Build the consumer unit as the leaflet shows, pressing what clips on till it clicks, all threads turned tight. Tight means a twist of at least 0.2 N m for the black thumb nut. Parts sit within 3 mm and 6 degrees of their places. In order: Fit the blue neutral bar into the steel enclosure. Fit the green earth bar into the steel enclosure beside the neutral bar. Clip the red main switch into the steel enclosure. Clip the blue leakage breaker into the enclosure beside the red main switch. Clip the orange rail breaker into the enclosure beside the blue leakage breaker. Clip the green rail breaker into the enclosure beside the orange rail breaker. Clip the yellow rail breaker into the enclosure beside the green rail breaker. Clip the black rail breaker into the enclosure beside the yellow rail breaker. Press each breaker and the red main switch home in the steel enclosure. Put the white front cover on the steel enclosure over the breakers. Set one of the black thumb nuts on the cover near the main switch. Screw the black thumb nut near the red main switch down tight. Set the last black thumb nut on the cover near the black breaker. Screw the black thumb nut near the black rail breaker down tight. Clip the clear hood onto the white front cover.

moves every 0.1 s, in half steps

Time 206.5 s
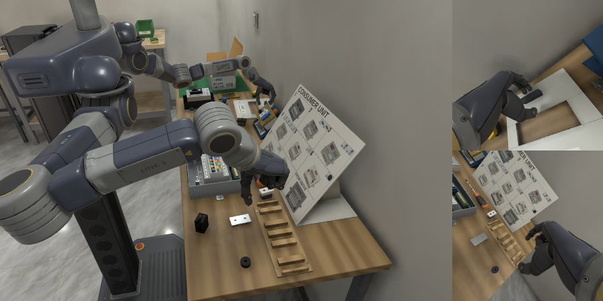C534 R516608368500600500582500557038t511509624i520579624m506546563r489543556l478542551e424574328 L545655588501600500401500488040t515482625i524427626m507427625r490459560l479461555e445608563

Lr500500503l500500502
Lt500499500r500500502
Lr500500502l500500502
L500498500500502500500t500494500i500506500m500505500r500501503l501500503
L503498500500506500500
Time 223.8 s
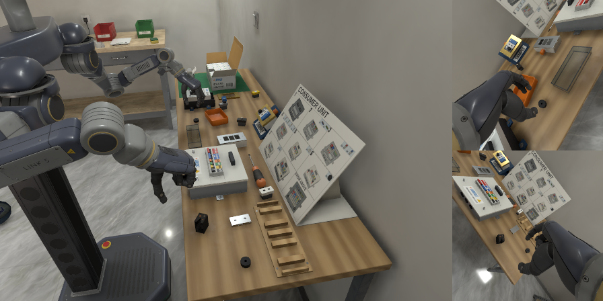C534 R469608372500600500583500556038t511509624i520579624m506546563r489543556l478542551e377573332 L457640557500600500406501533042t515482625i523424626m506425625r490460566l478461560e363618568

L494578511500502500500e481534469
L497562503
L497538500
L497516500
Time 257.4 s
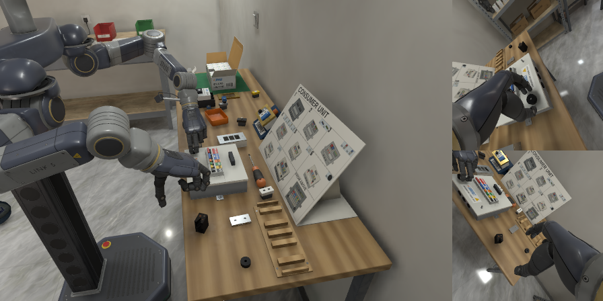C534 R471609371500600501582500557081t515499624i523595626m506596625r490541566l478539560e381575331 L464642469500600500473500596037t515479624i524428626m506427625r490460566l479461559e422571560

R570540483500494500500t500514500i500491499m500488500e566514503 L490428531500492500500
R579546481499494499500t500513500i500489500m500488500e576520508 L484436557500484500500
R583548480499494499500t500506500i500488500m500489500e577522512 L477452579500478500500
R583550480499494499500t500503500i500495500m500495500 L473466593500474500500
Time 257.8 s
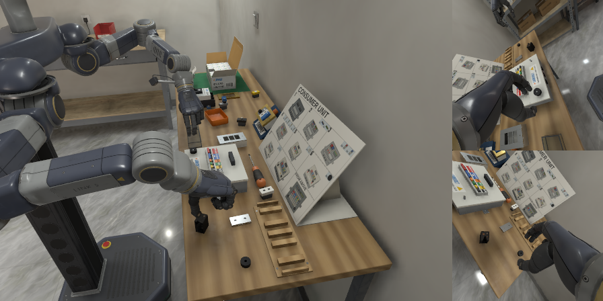C534 R490620366500600501579500561049t515516624i523581625m506579625r490541566l478539560e396579333 L462628481500600500462500592037t515479624i524428626m506427625r490460566l479461559e411561569

R582556481499494499500t500502500i500495500m500496500 L471474597500472500500e410474552
R568568483499494499500t500501500i500499500m500499500 L471478597499472501500e405498549
R552582486t500507499i500495499m500496499r500500499l501500498 L471478597499472501500e400508543
R532586491t500501500i500499500m500499500r501500500l501500500 L473478599500472500500
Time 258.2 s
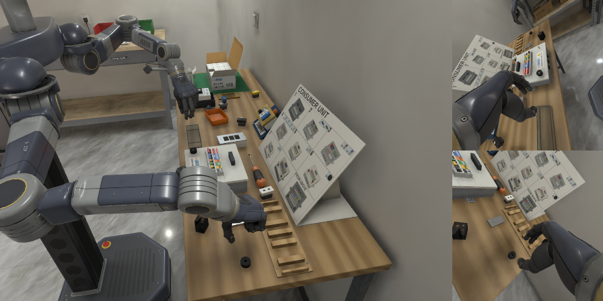C534 R506635362499600501577500564042t515519624i523577625m506575625r490541566l479539559e411586338 L456623502500600499443501582037t515479624i524428626m506427625r490460566l479461559e389559580

R513584497t500508499i500495500m500495499r500500499l500500499 L473478599501474501500
R501568499499500499500t500498501i500500501m500501501r500500501l500500501e508532515 L471478597501474501500e403492514
R497550500e505520509 L471478597500472500500e406488505
R499526501 L471478597500472500500e411494499
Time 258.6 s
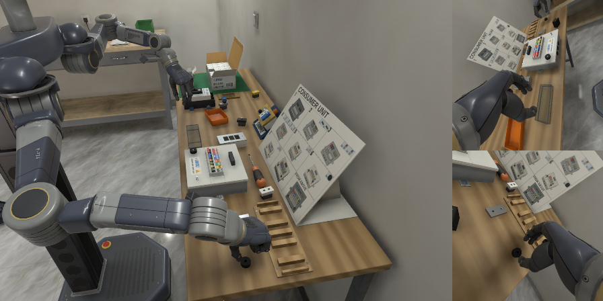C534 R508651362500600500577500564040t515520625i523575626m506574625r490540566l479539560e413594342 L450618524501600499427501568037t515479624i524428626m506427625r490460566l479461559e366557584

R499510501t500498500m500501500 L474480598501472501500e418496495
L474478598501472501500e427496490
L474478598500472500500e431496486
L471478597500472500500e437496483
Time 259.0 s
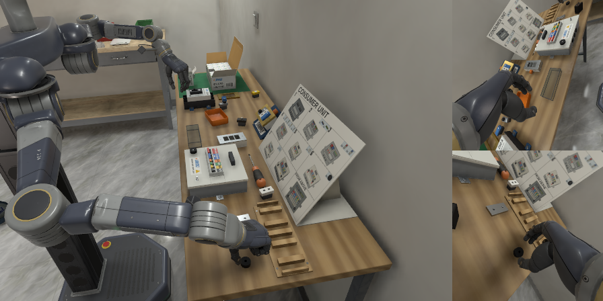C534 R508652362500600500577500564042t515518625i523575626m506575625r490541566l479539560e413594342 L444613545500600499414501551037t515479624i524428626m506427625r490460566l479461559e348557582

L471478597501472501500e446498484
L473480590501474501500e457498485
L477482579500478500500e467496487
L483486563500482500500e478494490
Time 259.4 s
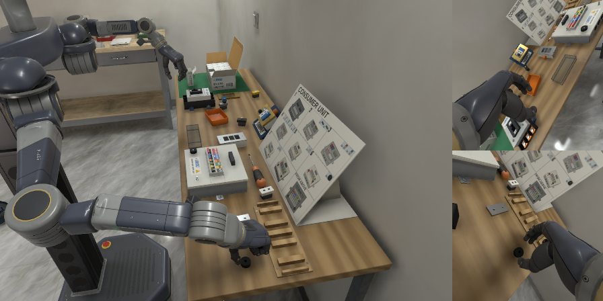C534 R508652362500600500577500564042t515518625i523575626m506575625r490541566l479539560e413594342 L439609563500600500406500535037t515479624i524428626m506427625r490460566l479461559e337557578

L487490546501488499500
L491494524503494500500
hold
L499498501500500500500
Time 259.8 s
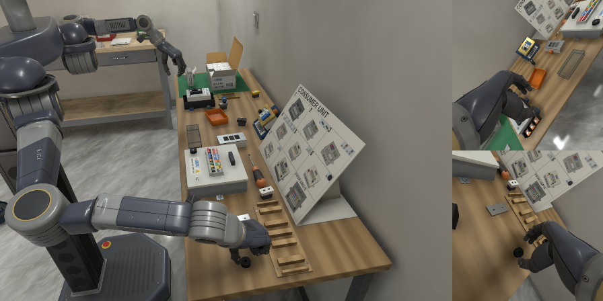C534 R508652362500600500577500564042t515518625i523575626m506575625r490541566l479539560e413594342 L437607571500600500404500527037t515479624i524428626m506427625r490460566l479461559e335556577

hold
L499500499
R496512498
R493530495501498499500
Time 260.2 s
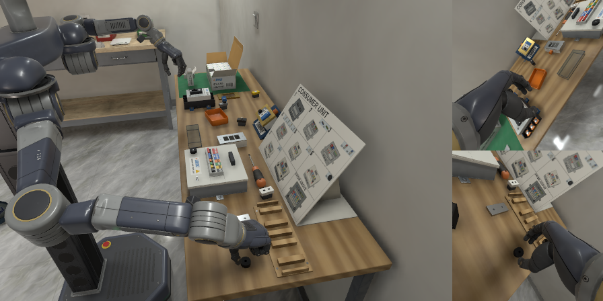C534 R508653362500600500577500564042t515518625i523575626m506575625r490541566l479539560e413595342 L437607571500600500404500527037t515479624i524428626m506427625r490460566l479461559e335557577

R495536497
R496532498
R497520500
hold
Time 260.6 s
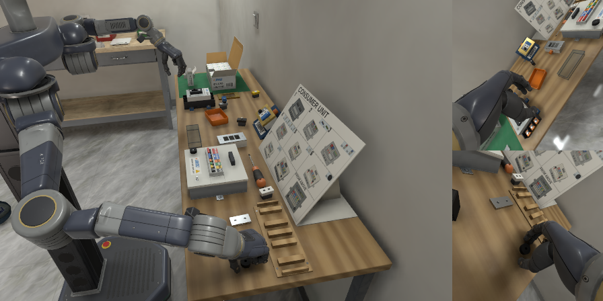C534 R507660361500600501576499565042t515518625i523575626m506575625r490541566l479539560e413599344 L437607571500600500404500527037t515479624i524428626m506427625r490460566l479461559e335557577

hold
hold
Rt500503500i500496500m500497500
Rt500506500i500494500m500495500
Ri500493500m500495500
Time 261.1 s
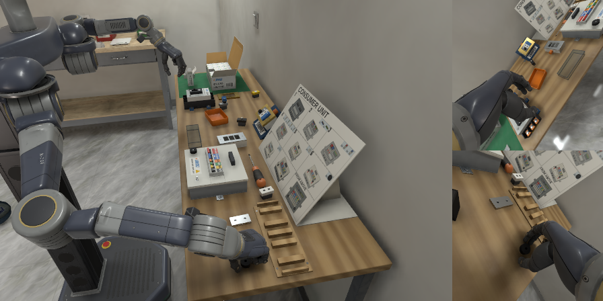C534 R507660361500600500576500565037t515520625i523572626m506573625r490541566l479539560e413599344 L437607571500600500404500527037t515479624i524428626m506427625r490460566l479461559e335557577

Rt500505500i500493500m500495500
Rt500505500i500493500m500495500
Rt500505500i500493500m500495500
Rt500506500i500493500m500495500
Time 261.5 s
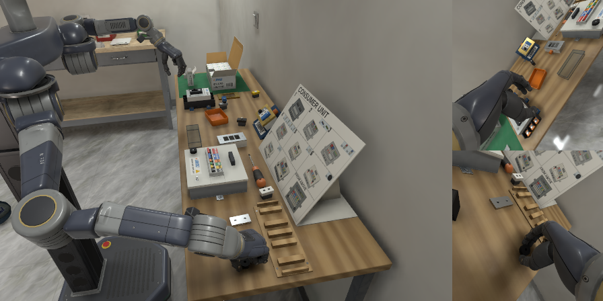C534 R507660361500600500576500565024t515525625i523563626m506565626r490541566l479539560e413599344 L437607571500600500404500527037t515479624i524428626m506427625r490460566l479461559e335557577

Rt500506500i500493500m500495500
Rt500501499i500498499m500495500
Rm500494500
Rt501506499i500495499m500499500 L497498500
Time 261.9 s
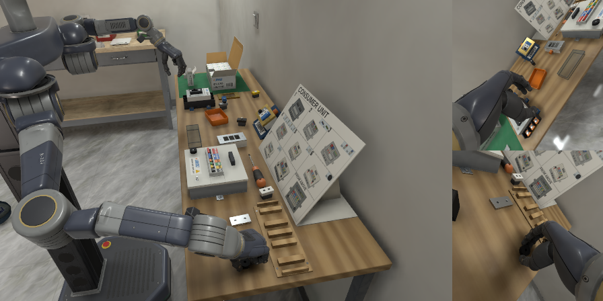C534 R507660361500600501576499565021t515524625i524561626m506560626r490541566l479539560e413599344 L437607571500600500404500527037t515479624i524428626m506427625r490460566l479461559e335557577

Rt501513498i499491498m500498498r500500499l500500499
Rt502519496i498489497m500496497r500500497l500500497
Rt502522494i498487496m500492496l501500497
Rr500500497
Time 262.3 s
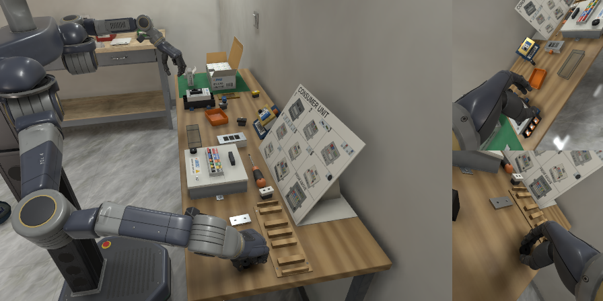C534 R507660361500600501576499565018t514527625i525560626m506561625r490540563l479539557e413599344 L437607571500600500404500527037t515479624i524428626m506427625r490460566l479461559e335557577

Rr500500497l501501498
Rl501500498
Rt504521494r500500497l500500498
hold
Rt505521494r500501497l500500498
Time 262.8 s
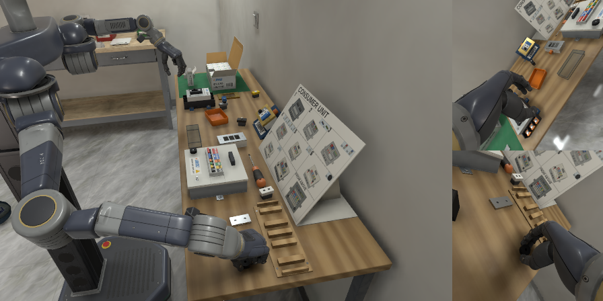C534 R507660361501600501576499564018t514527625i526559627m507561625r490540560l479540554e413599344 L437607571500600500404500527037t515479624i524428626m506427625r490460566l479461559e335557577

R497484500
R497462500r500501497l500501498
R500434500e498464486
R499416501e498454483
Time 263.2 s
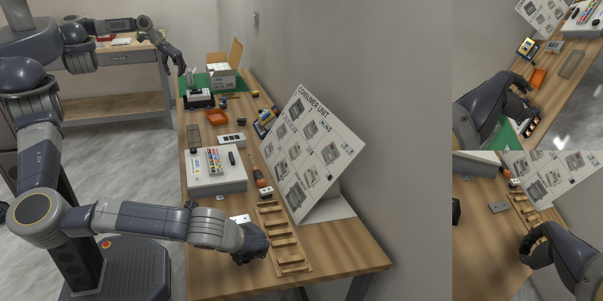C534 R507652361500600501576499564018t515527625i526560627m507561625r490541557l479541552e412595342 L437607571500600500404500527037t515479624i524428626m506427625r490460566l479461559e335557577

R494408508i496487495r499501499l500501499e498452483
R490408516e495456486
R479424537500498500500e487460485
R468446558e484476488
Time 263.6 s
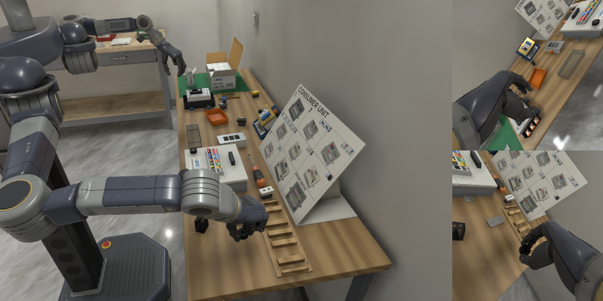C534 R505634365501600500576499565018t515527625i525560626m507561625r490542556l478542551e410585338 L437607571500600500404500527037t515479624i524428626m506427625r490460566l479461559e335557577

R460470575500496500500e481488490
R455488585500496500500e483494493
R452498591501496501500e488496495
R452500591503496500500e492496497
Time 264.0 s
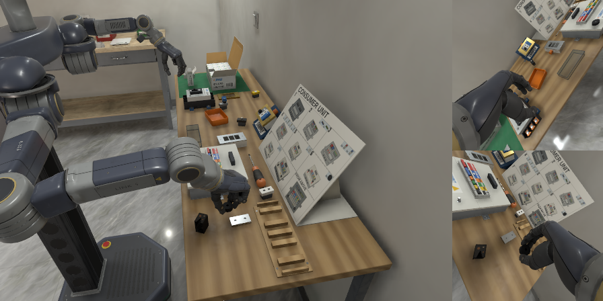C534 R496630384500600500574500567018t515527625i525560626m507561625r490542556l478542551e406583336 L437607571500600500404500527037t515479624i524428626m506427625r490460566l479461559e335556577

R453500589500494500500e497492497
R453498589500494500500e506494500
R453498592e514494504
R452500591500496500500e521490506
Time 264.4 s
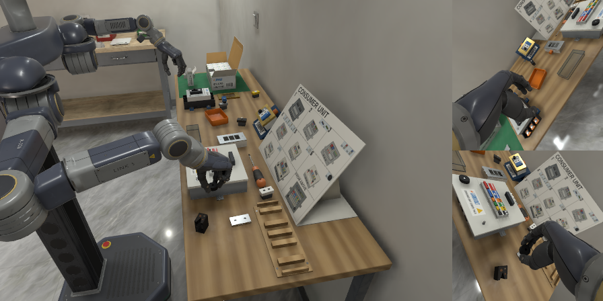C534 R487630401501600500572500569018t515527625i525560626m507561625r490542556l478542551e407582336 L437607571500600500404500527037t515479624i524428626m506427625r490460566l479461559e335556577

R454500586501494499500e526490509
R455500585
R462506571501496501500
R470514556
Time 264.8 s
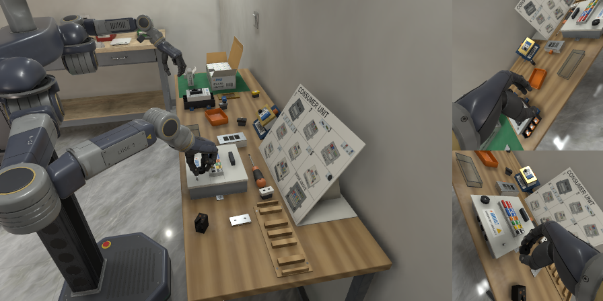C534 R476631422501600500569499572018t515527625i525560626m507560625r490542556l478542551e413580338 L437607572500600500404500527037t515479624i524428626m506427625r490460566l479461559e335557577

R479526534
R489532515
R497524503501500499500
R499510499e500498500
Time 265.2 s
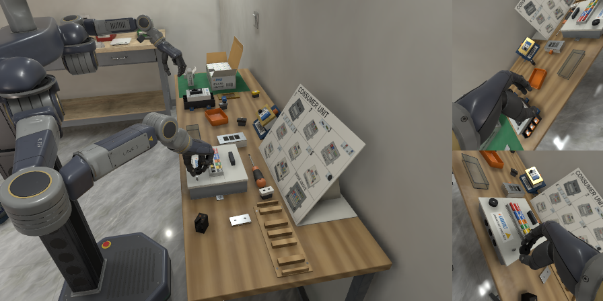C534 R474636427500600501569499572018t515527625i525560626m507560625r490542556l478542551e415584340 L437607572500600500404500527037t515479624i524428626m506427625r490460566l479461559e335557577

Re500496500
hold
hold
hold
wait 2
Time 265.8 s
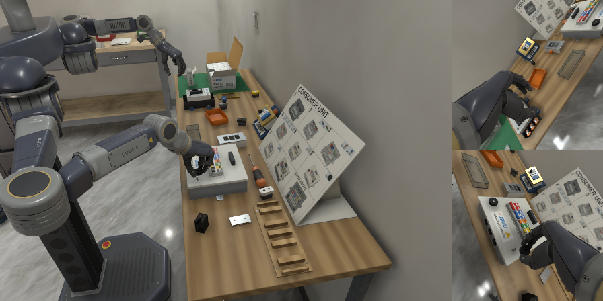C534 R474637427501600501569499572018t515527625i525560626m507560625r490542556l478542551e415584340 L437607571500600500404500527037t515479624i524428626m506427625r490460566l479461559e335557577

R496504504
R491508511500502500500
R489510512
R490512509
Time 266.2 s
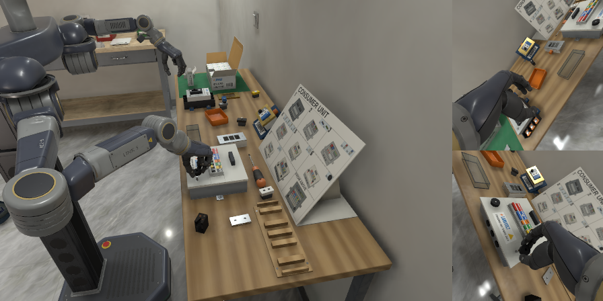C534 R473639429501600501570499572018t515527625i525560626m507560625r490542556l478542551e416585341 L437607572500600500404500527037t515479624i524428626m506427625r490460566l479461559e335557577

R493512507
R496510504
R497508500
R499508499
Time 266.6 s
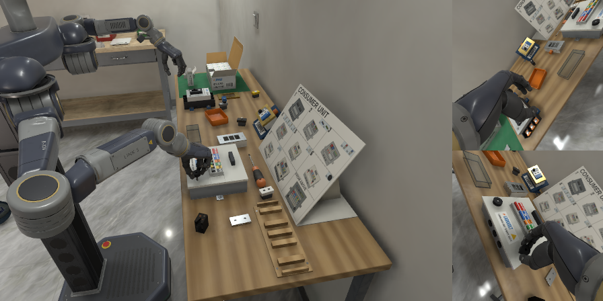C534 R472641430501600501570499572018t515527625i525560626m507560625r490542556l478542551e416587341 L437607572500600500404500527037t515479624i524428626m506427625r490460566l479461559e335557577

R499506499
R499506499
R499504499
R499504499t505521494m499493498r500501500
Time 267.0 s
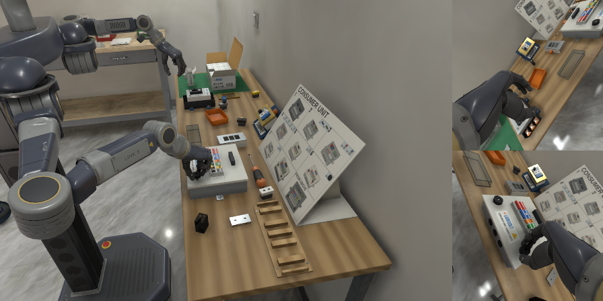C534 R472642430500600501570499572018t515527625i525560626m507560625r490542556l478542551e416588341 L437607572500600500404500527037t515479624i524428626m506427625r490460566l479461559e335557577

hold
hold
hold
R499502499
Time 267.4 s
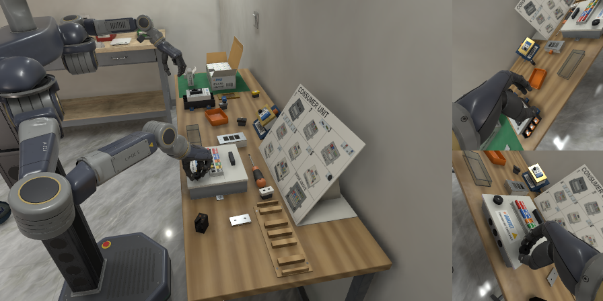C534 R472643430501600501570499572018t517527625i525560627m506560625r490543556l478542551e416588341 L437607572500600500404500527037t515479624i524428626m506427625r490460566l479461559e335557577

R497506500
R497506500t502521494i497486495m500495497
R499506499
hold
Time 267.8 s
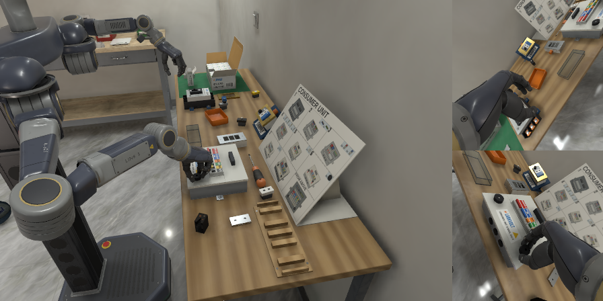C534 R472644430501600501570499572018t516527625i525560626m506560625r490543556l478542551e416589341 L437607572500600500404500527037t515479624i524428626m506427625r490460566l479461559e335557577

hold
Rt501516496i498490497m500496499
Rt500505499i499496499m500498500
Rt500499500i500501500m500501500
Rt500498500i500502500m500502500
Rt500497500i500503500m500503500
Rt500496500i500504500m500504500
Rt500493500i499512499m500509500r500498503l500499501
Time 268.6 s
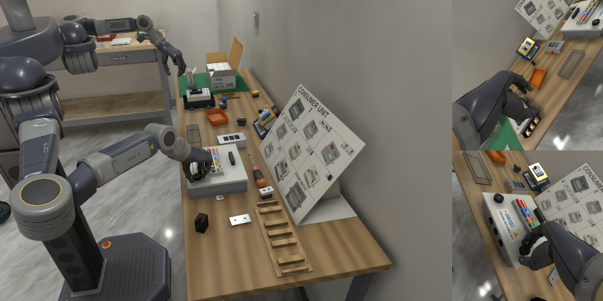C534 R472644429500600501570499572026t516523625i525564627m506564625r490543556l478542551e416589341 L437607572500600500404500527037t515479624i524428626m506427625r490460566l479461559e335557577

Rt499497500i499510499m500508500r500497504l501498505
Rt499500499i499506499r500498506l500499504
Ri500501499m500502500l500499503
Ri500499500l500500502
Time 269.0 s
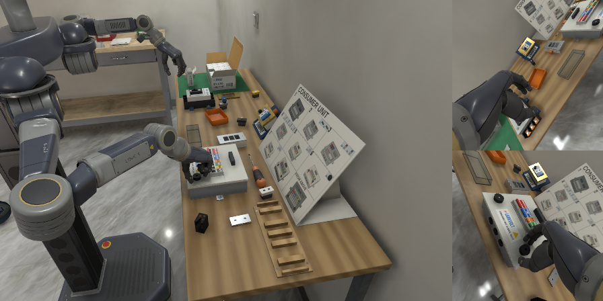C534 R472644430501600501570499572037t515521624i524573625m506572625r490540562l478540556e416589341 L437607572500600500404500527037t515479624i524428626m506427625r490460566l479461559e335557577

Rt500501500r500500502
Rr500500502l501500502
Rr500500502
Rr500500502l500500502
R496500498l500500502
R491504492499500501500
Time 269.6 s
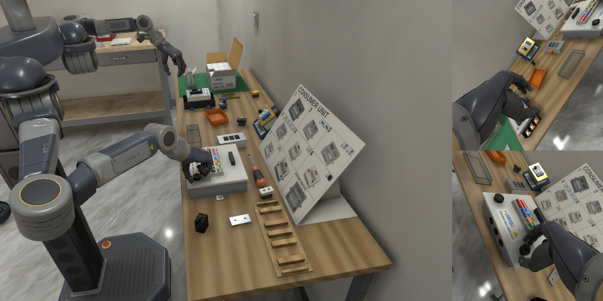C534 R472644429500600501570499572036t515521624i524572626m506572625r490540566l478539559e416589341 L437607572500600500404500527037t515479624i524428626m506427625r490460566l479461559e335557577

R488506484
R502504466499496501500e482482486
R512500450500494500500e475476484
R498500446499494499500i499497499
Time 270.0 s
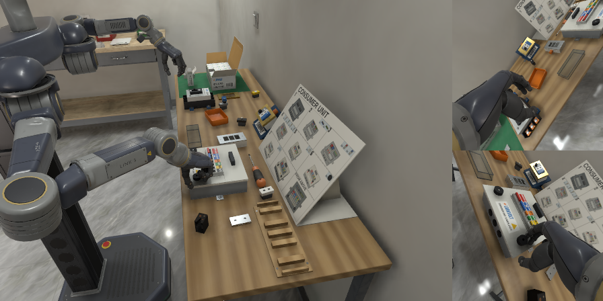C534 R472645424500600500568500573039t515521624i525578626m506572625r490540566l478539560e412586339 L437607572500600500404500527037t515479624i524428626m506427625r490460566l479461559e335557577

R471502459500494500500i499493499
R448500487498492501500i499491499
R438500517499490501500i500491499
R449500545501490501500i501496499
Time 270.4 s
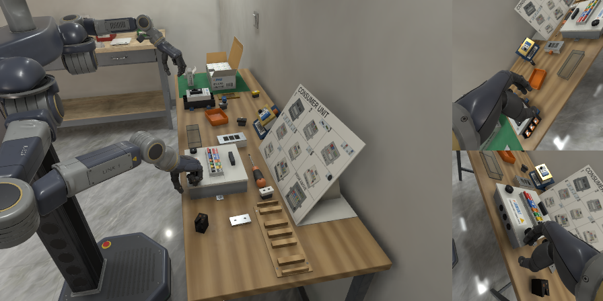C534 R464645419501600500564500576032t515521624i523569625m504567624r490540566l478539560e403585336 L437607571500600500404500528037t515479624i524428626m506427625r490460566l479461559e335557577

R474502558501490501500i501500500m501502500
R504502558500488503500i501503500m502510502e560504522
R537504542499490501500i501504501m502519506e565496525
R565506507497492500500m502523506
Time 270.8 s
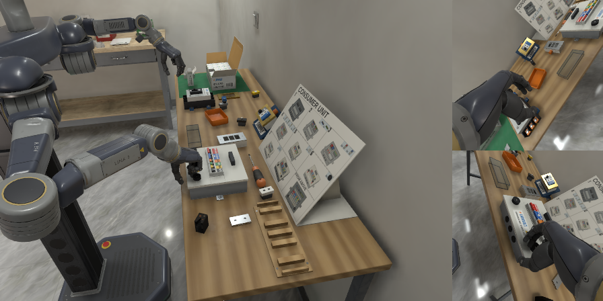C534 R465645430500600500558500581034t515522624i524572625m508569624r490540566l478539560e412586339 L436607572501600500404501527037t515479624i524428626m506427625r490460566l479461559e335556577

R568506472498492501500m500518504
R544502448500494500500m499508501
R512500441500494500500m499501501
R480502451500494500500i499496499m498497500
